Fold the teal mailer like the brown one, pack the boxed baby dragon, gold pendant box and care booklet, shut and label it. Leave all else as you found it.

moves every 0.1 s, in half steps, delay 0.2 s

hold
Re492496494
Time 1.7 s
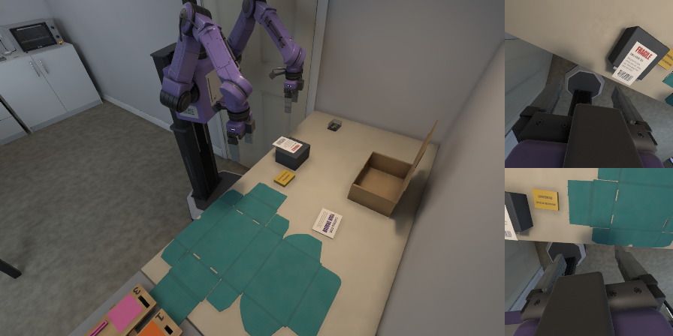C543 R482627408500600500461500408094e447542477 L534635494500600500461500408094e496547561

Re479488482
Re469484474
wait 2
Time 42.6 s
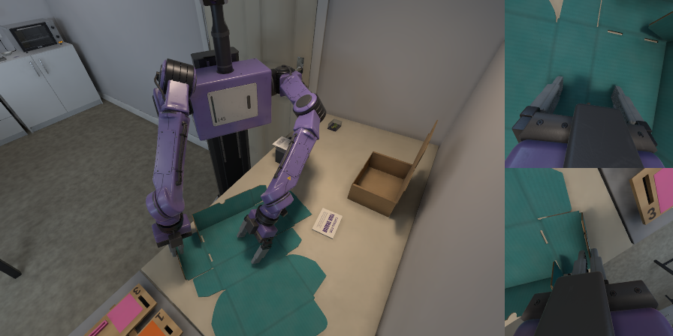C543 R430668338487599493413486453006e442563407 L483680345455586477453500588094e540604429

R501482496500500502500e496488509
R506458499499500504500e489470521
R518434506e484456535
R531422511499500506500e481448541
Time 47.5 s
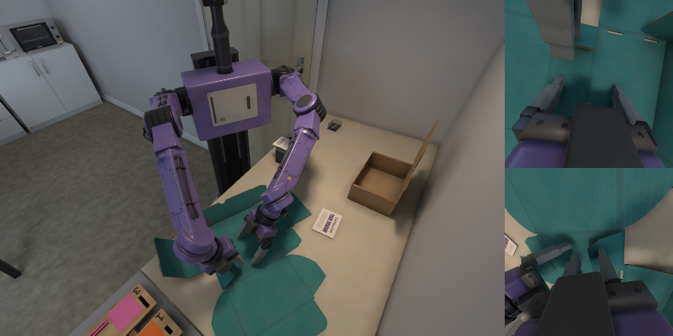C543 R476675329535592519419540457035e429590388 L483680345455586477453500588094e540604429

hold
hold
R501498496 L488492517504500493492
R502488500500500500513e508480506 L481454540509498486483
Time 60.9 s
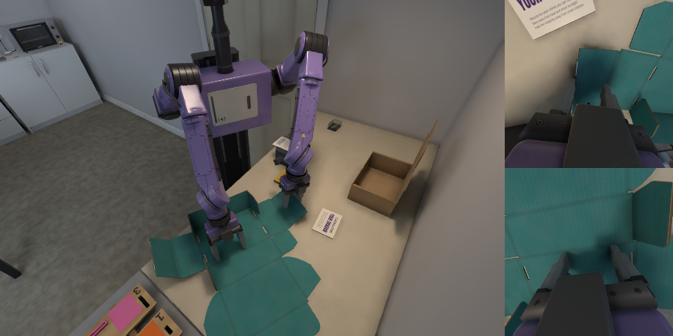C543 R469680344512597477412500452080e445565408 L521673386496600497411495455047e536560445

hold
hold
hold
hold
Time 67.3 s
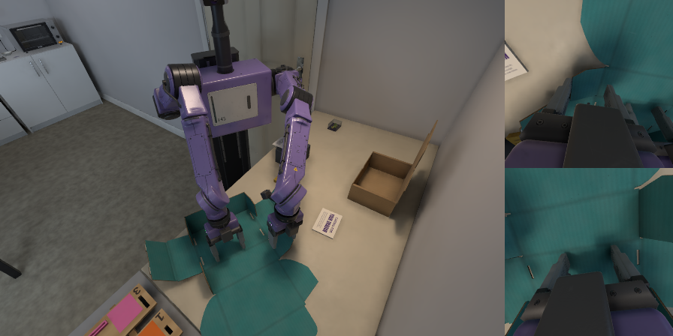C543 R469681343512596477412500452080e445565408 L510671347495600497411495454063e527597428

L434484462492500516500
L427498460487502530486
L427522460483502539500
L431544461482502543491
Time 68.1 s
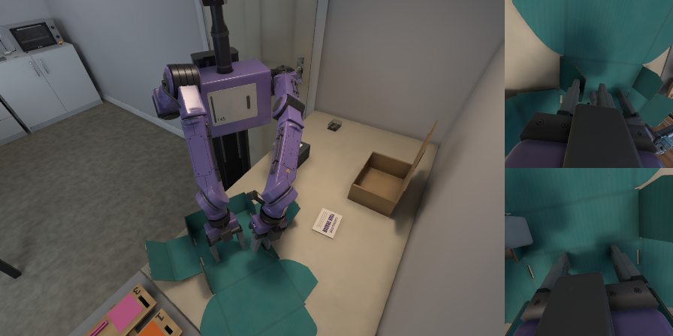C543 R469681343512596477412500453080e445566408 L492670339471595485416468457035e522603427

L489538488
hold
hold
hold
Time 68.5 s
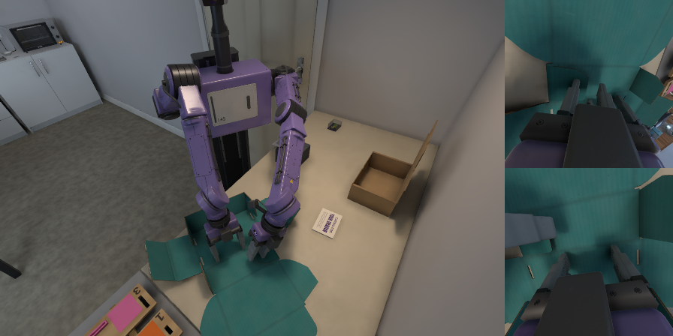C543 R469681343512596477412500453080e445565408 L489677337462590480419457459035e524608427

R501514496
R496502493
R477498489500502500500
R456498488500506498500
R456504490
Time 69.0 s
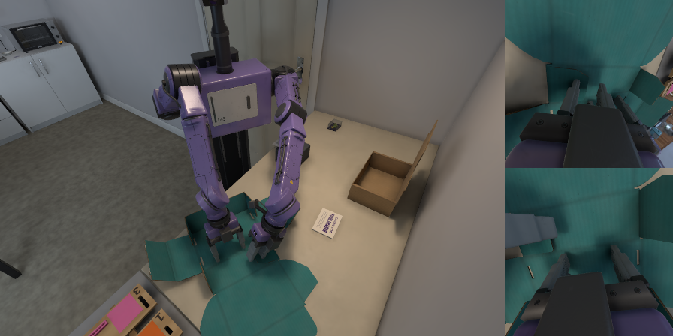C543 R469680343512597477412500452080e445565408 L489677337462591481420457459034e524608427

R474512494
R493520496
R497528497 L502504500500500498500
R497528497 L510490500499498488500
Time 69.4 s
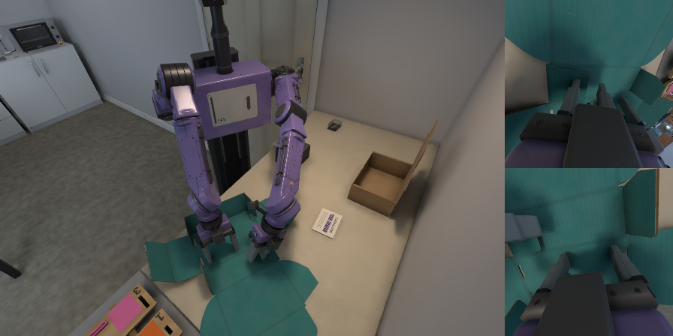C543 R463680341513596476411500455079e441564406 L489677336462590481420457459034e524608427

L523474501496496476500e519434502
L531460503496494464500
R497528497 L537458508498494457500
L540468513499494453500
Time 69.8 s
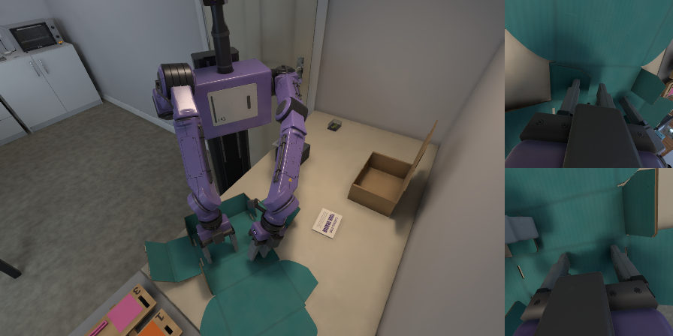C543 R463680341512596476411500455079e441564406 L491674337469593479417463458035e526600427

L547484516501494451481e478444511
L560518512501496452500e486480501
L565546505504498458500e495520497
L551548498504498472500
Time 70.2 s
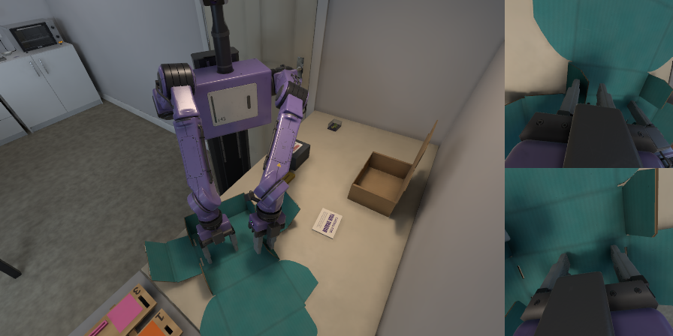C543 R463680341512596476411500455079e441564406 L497669340491597477412481456024e524591429

L530532495503500485500
hold
L503506495501500498484
hold
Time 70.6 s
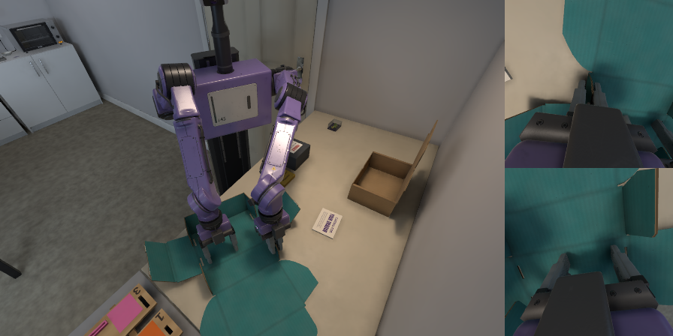C543 R463680341512596476411500455079e441564406 L506675341510597478411499455016e523594428

hold
hold
L499504496
L498498499500500498500
L495490503497500497500e506470509
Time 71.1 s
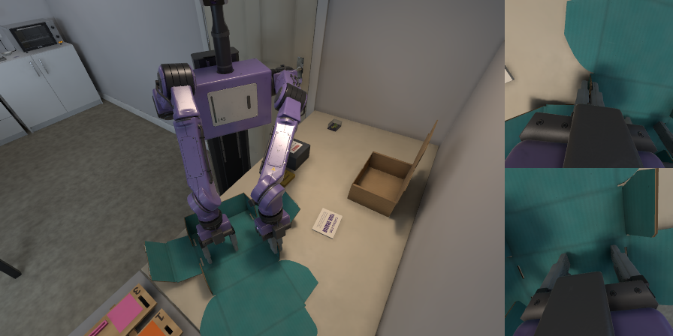C543 R463680341512596476411500455079e441564406 L506675341510597478411499455007e523594428

L489478515493500496500e515448511
L482466529490500494500e518430516
L477460540488500493500e516418525
L472462548488500491500e511418530
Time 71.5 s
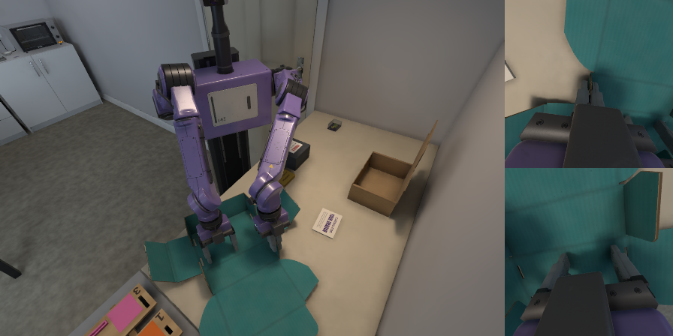C543 R463680341512596476411500455079e441564406 L505673343512596473411499454008e524587430

L470470554488500491500e503424530
L468478557486500491500e497430531
L469490559486502491500e490440529
L468500557488502493500e489454523
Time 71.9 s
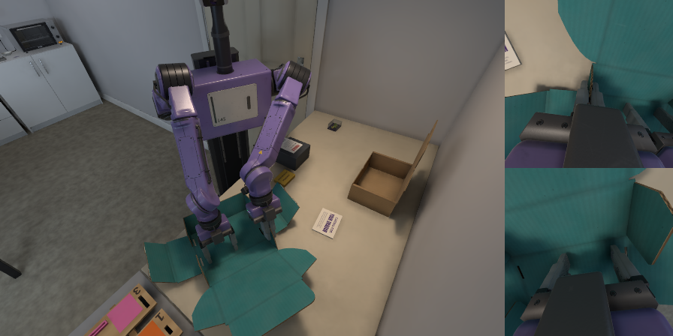C543 R463680341514596477412502453079e440564406 L501668351517592465411499454008e525575434

L471506550492500494500e493470516
L475510541495500495500e500486508
L480510527e507496503
L486510518e510502500
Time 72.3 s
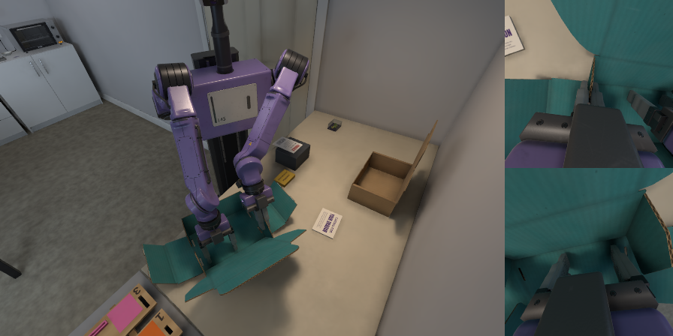C543 R463680342513597478412501453080e440564406 L498669359520589459411499454007e524570436

hold
R504528493 L491506506
hold
hold
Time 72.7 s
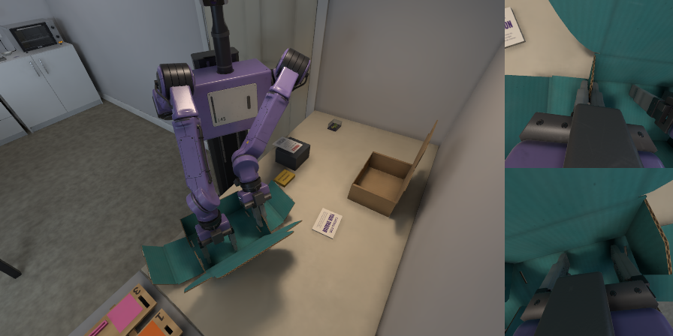C543 R463681342512597477412500453080e441564406 L496670362521588457411499454007e525570437

hold
R502532491 L494504501504494499500e505508497
R502536491 L494504501504486499500e506514492
R502538491 L491508506499486496500e499512494
